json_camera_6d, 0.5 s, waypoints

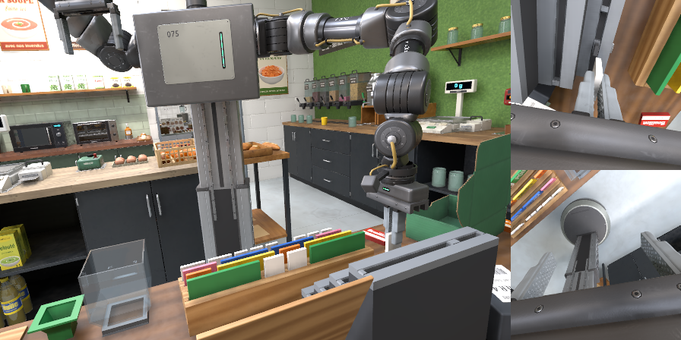R -377 -288 674, 8 97 23, -100 7 4, 110. L 286 137 598, 7 97 24, -36 -20 91, 7. Base. Camera 447, -8 -97 -23
{"right": {"position": [-0.377, -0.288, 0.674], "rotation": [-0.023, 0.233, -0.972, -0.997, 0.071, 0.041], "gripper": 0.110}, "left": {"position": [0.286, 0.137, 0.598], "rotation": [-0.932, 0.150, -0.330, -0.356, -0.200, 0.913], "gripper": 0.007}, "base": [0.000, 0.000, 0.000]}

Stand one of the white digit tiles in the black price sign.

{"right": {"position": [-0.377, -0.288, 0.674], "rotation": [-0.023, 0.233, -0.972, -0.997, 0.071, 0.041], "gripper": 0.110}, "left": {"position": [0.292, 0.154, 0.597], "rotation": [-0.932, 0.151, -0.330, -0.356, -0.195, 0.914], "gripper": 0.000}, "base": [0.000, 0.000, 0.000]}
